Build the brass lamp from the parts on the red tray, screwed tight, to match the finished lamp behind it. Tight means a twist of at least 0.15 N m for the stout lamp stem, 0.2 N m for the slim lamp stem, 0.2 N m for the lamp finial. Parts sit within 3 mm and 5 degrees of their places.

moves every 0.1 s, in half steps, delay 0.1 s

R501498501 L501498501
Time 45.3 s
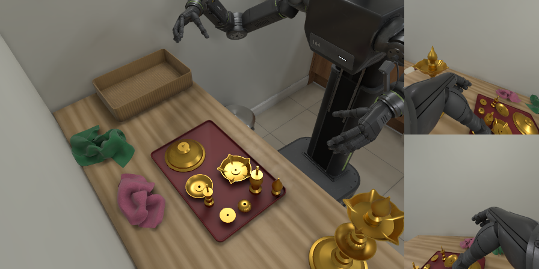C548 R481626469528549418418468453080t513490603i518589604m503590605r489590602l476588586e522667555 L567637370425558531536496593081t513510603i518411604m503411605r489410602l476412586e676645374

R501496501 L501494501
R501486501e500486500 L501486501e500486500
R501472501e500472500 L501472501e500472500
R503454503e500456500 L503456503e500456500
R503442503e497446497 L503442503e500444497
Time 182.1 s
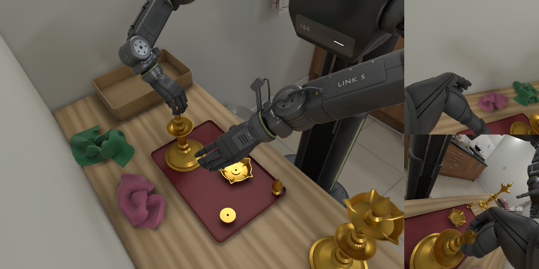C548 R466653415499600501576501435022t512521604i518554606m503556605r490551602l477551592e476591491 L495629356457577548575500566081t513510603i518411604m503411605r489410602l476412586e594557338

R503496503497622500500t502514497i499492498m500498500e509466585
R504496502497624500500i499491497
R504496499497620500500i499490497m500496499
R506494497496612498500t503509498
R506494497494602500500
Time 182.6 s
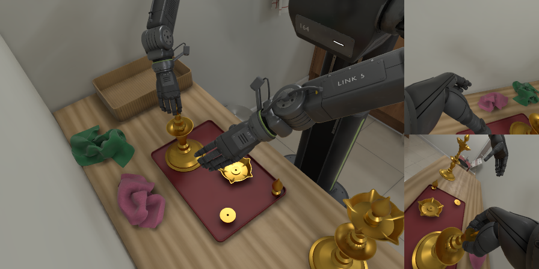C548 R466653415499600502499502400019t512523604i518555606m503556605r490549602l477551592e478581504 L495629356457577548575500566081t513510603i518411604m503411605r489410602l476412586e594557338

R507494499496598498500
R507496499496606498500
R503494497496618501500
R500494497496626504500e490522454
R500492497496628504500
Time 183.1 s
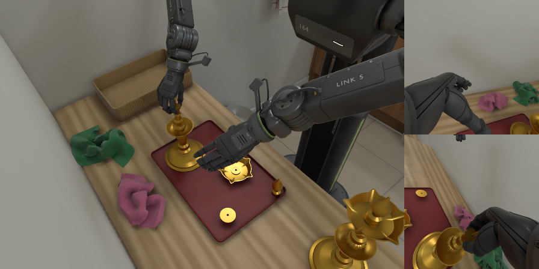C548 R466653414501600501434502425019t512523604i518554606m503556605r490549602l477551592e477579502 L495629357458577548575500566081t513510603i518411604m503411605r489410602l476412586e594557338

R500492497497630503500e491502406
R501492499499620501500e499476394
R501492499500584503500t503510498e502472415
Re504478446
hold
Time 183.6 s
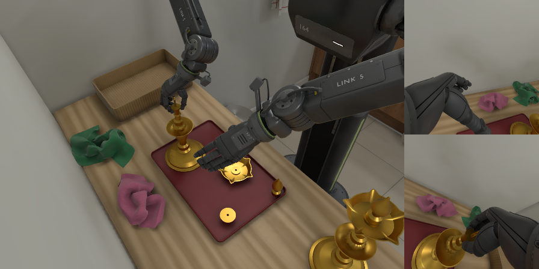C548 R466653414500600499401500486019t512523604i518554606m503555605r490549602l477551592e477577486 L495629356458577548575500566081t513510603i518411604m503411605r489410602l476412586e594557338

R503492503501506501500
hold
hold
Ri499492498
Rt502505499i499496499m500499499
R503494500500492500500t500499500i500500499m500501500
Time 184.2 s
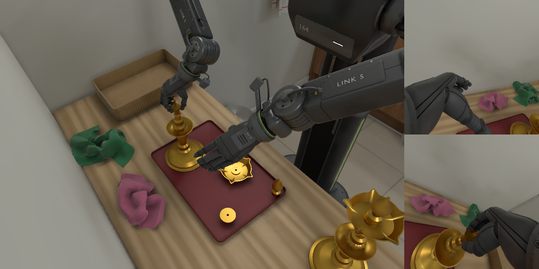C548 R466653414500600500401500489019t512523604i518554606m503555605r490549602l477551592e477576485 L495629356458577548575500566081t513510603i518411604m503411605r489410602l476412586e594557338

R503494500500458500500i500501500r500501500l500501500
R504494502501420501500t500499500i500501500m500501500r500502500l500502500
R506496503501390501500t500499500i500502500m500502500r500503500l500503500e502512589
R504498504499376501500t500497500i500503500m500503500r500504500l500504500
R504500507500372500500t500493499i500508499m500507499r500509500l500510500e507518584
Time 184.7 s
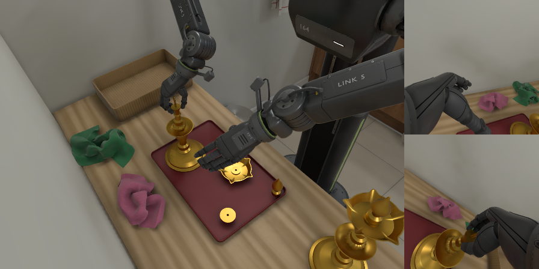C548 R466652414500600501416501446025t512520605i518557606m503559605r490551602l477553592e477577497 L495629356457577548575500566081t513510603i518411604m503411605r489410602l476412586e594557338

R504500507499372499500t500494500m501506500r500509500l500510500
R501498504497380500500t500497500i500504500m501503500r500510500l500509500
R497496500496392501500e501516516
R496494498496398501500m500499500
R499496501497394500500t500501500
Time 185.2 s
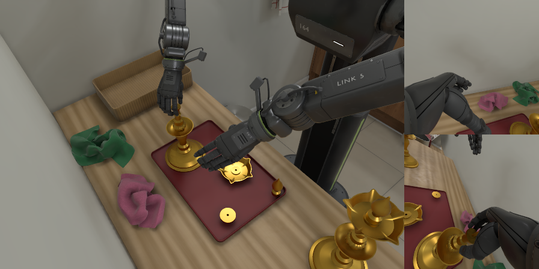C548 R466653415499600502486502401037t512514605i518564606m504564605r490564602l477565592e478580505 L495629357457577548575500566081t513510603i518411604m503411605r489410602l476412586e594557338

R503496503496384498500
R504496502496376496500
R506498500497372497500
R504498499497370497500e492536401
R506498500499382499500e495516395
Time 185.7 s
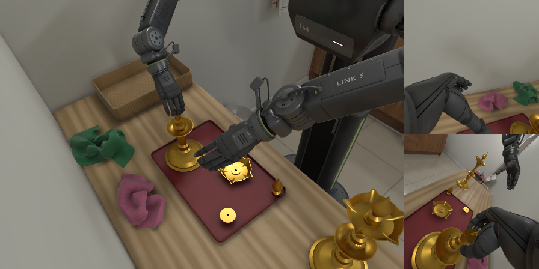C548 R466652415498600500565501424036t512515605i518564606m503564605r490564602l477565592e476591495 L495629357457577548575500566081t513510603i518411604m503411605r489410602l476412586e594557338

R506498500500420497500
R504496502501458499500
hold
hold
hold
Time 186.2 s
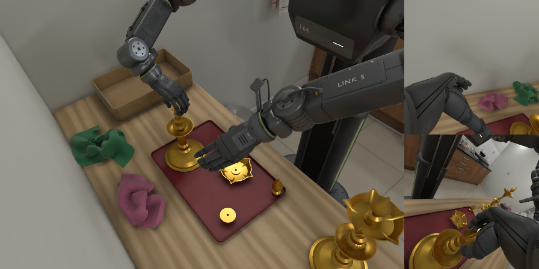C548 R466652415500600499592500460036t512515605i518564606m503564605r490564602l477565592e476592486 L495629356457577548575500566081t513510603i518411604m503411605r489410602l476412586e594557338

Rt500501500i499498500m500499500r500499500
R503500500500502500500t500505500i499494500m500495500r500495500l500496500
Ri500494500
Rt500505500i500494500m500495500r500495500l500496500
R501498501500504500500t500502500i500493500m500495500r500495500l500496500
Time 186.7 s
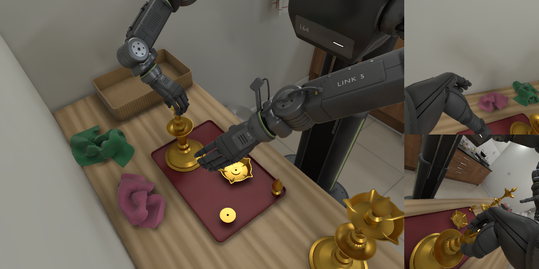C548 R466652415500600500592500460027t512519605i518558606m503559605r490560602l477562592e476592486 L495629356457577548575500566081t513510603i518411604m503411605r489410602l476412586e594557338

R501498501500512500500t500499500i500493500m500495500r500496500l500496500
R503498500500546500500t500501500i500497499m500499500r500495500l500495500e499492534
R503500500501582501500t501507499i500496499r500494500l500493500
R503498503499612501500t501513497i500495498m500500499
R503498503497622500500t502514497i499493498m500498499e509468585
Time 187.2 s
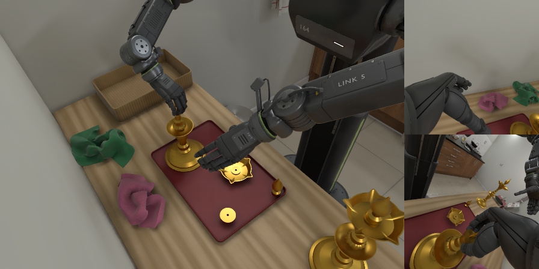C548 R466653415499600501570502428022t512521604i518555606m503556605r490551602l477553592e476590495 L495629356457577548575500566081t513510603i518411604m503411605r489410602l476412586e594557338

R504496502497624500500
R504496499497620500500i499491498m500496499r500498500l500499500
R506494497496612498500l500499500
R507494499494604500500i500490497e507458510
R507496499496598498500e502506514
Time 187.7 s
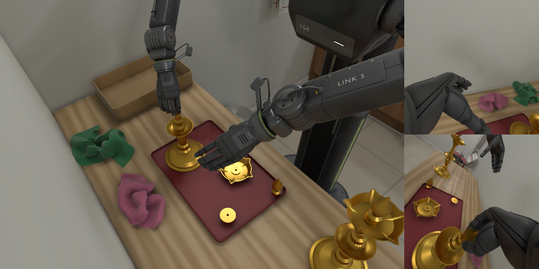C548 R466653415499600502500502400020t512523604i518555606m503556605r490549602l477551592e478579505 L495629356457577548575500566081t513510603i518411604m503411605r489410602l476412586e594557338

R504496499494606500500
R503494497496618501500
R500492497496626504500
R502492496496630504500e488512426
R502494496497630503500e490488399
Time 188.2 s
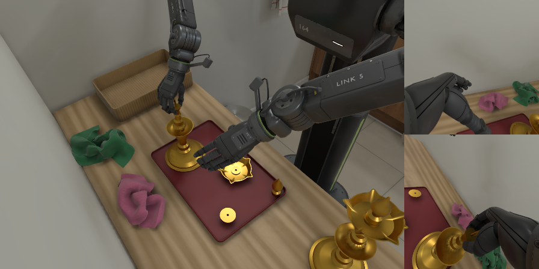C548 R466653414501600501428501431019t511523604i519554605m503556605r490549602l477551592e477584501 L495629357457577548575500566081t513510603i518411604m503411605r489410602l476412586e594557338

R500492497497620503500e496460391
R500492500500584503500e501462414
Rt504510498e503474448
hold
hold
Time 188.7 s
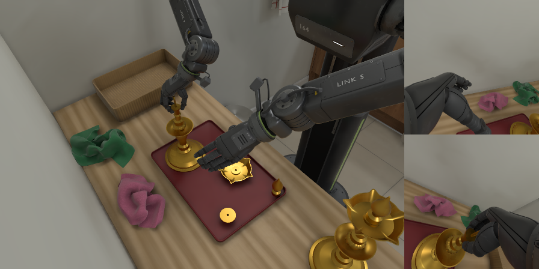C548 R466653414500600499401500487019t511523604i519554605m503556605r490549602l477551592e477579487 L495629356458577548575500566081t513510603i518411604m503411605r489410602l476412586e594557338

R501492501501502501500
hold
Ri499492498
Rt502505499i499496499m500499499
Rt500500499i500500499m500501500e502490496
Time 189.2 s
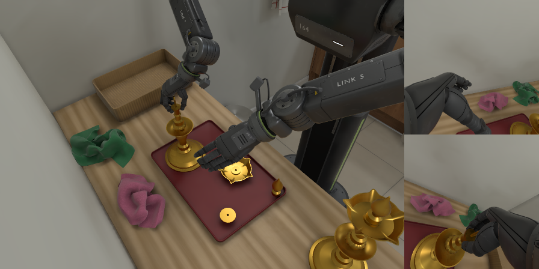C548 R466653414500600500401500489019t512522604i518554606m503555605r490549602l477551592e477579486 L495629356457577548575500566081t513510603i518411604m503411605r489410602l476412586e594557338

R503494500500474500500t500499500i500501500r500501500l500501500
R504494502500434500500t500499500i500501500m500501500r500502500l500502500e503486544
R506498503500398500500t500499500i500502500m500502500r500503500l500503500
R505498506500380500500t500498500i500503500m500503500r500504500l500504500
R504498507500372500500t500494500i500508500m500507500r500509500l500509500e507516587
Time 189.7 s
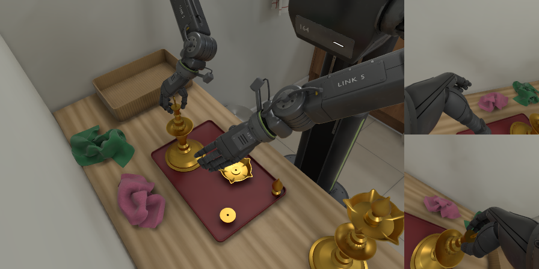C548 R466653413500600500412500453026t512519605i518557606m503558606r490551602l477553592e477577496 L495629356457577548575500566081t513510603i518411604m503411605r489410602l476412586e594557338

R504500507500370500500t500495500i500506500m500506500r500509500l500510500e508522575
R503500506497376500500t500497500i499504500m500503500r500510500l500509500e506514544
R500498503496388501500e502514520
R497496500496396501500
R499496499497392500500
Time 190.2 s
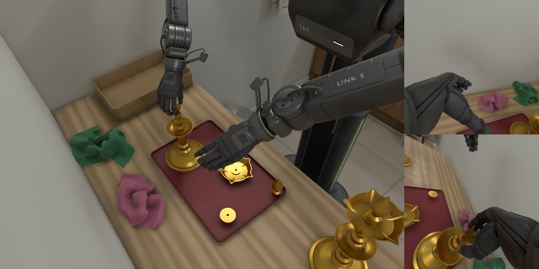C548 R466653415499600502488502401037t512514605i518564606m503564606r490564602l477565592e478580505 L495629357457577548575500566081t513510603i518411604m503411605r489410602l476412586e594557338

R503496500496384498500
R504498502497378497500
R504498502496372496500
R504498502497370497500e490534405
R506498500497374497500
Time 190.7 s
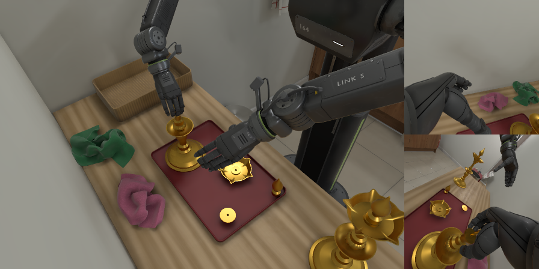C548 R466653415499600501561501421037t512514605i517564606m503564606r490564602l477565592e476591496 L495629357457577548575500566081t513510603i518411604m503411605r489410602l476412586e594557338

R506496500499408499500e497508412
R506498500501448499500
R504498502
hold
hold
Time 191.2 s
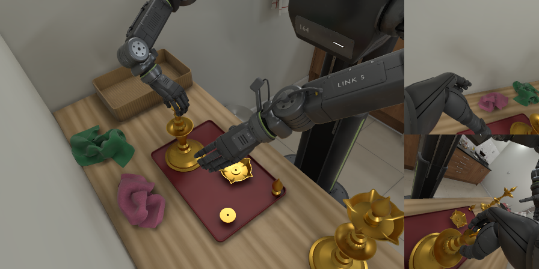C548 R466652415500600499592500460037t512514605i517564606m503564606r490564602l477565592e476592486 L495629356457577548575500566081t513510603i518411604m503411605r489410602l476412586e594557338

hold
Rt500506500i500494500m500494500r500495500l500496500
R503500500500502500500
Rt500506500i500494500m500494500r500495500l500496500
Rt500505500i500494500m500494500r500495500l500496500
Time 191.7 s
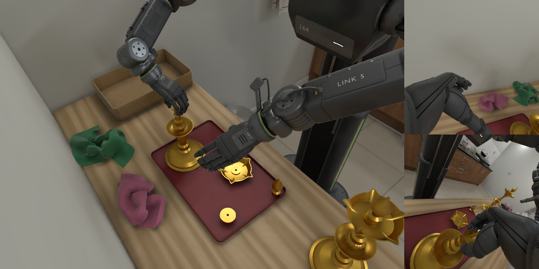C548 R466652415500600500592500460027t512519605i517559606m503559606r490560602l477562592e476592486 L495629356457577548575500566081t513510603i518411604m503411605r489410602l476412586e594557338

R503498503500504500500t501500500i500494500m500494500r500495500l500496500
R503498503500512500500i500498500m500494500r500495500l500495500
R503498500500546500500t501506499i500497499m500499499r500493500l500492500e499492534
R501498501499582501500t501512497i500495498m501499498
R503498503499610501500t501516496i500493498m501499498
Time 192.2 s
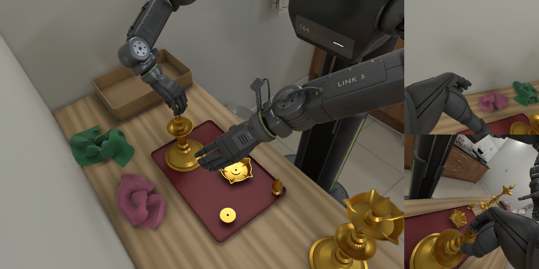C548 R466653414499600500585501447023t512519605i518555606m503555606r490551602l477554592e476591491 L495629356457577548575500566081t513510603i518411604m503411605r489410602l476412586e594557338

R503498503497622500500t501514497m500497499e509468585
R506496500497624500500t502511498i499492498m500495499
R506494497497620500500
R506494497496612498500
R507496499496602498500e507458510
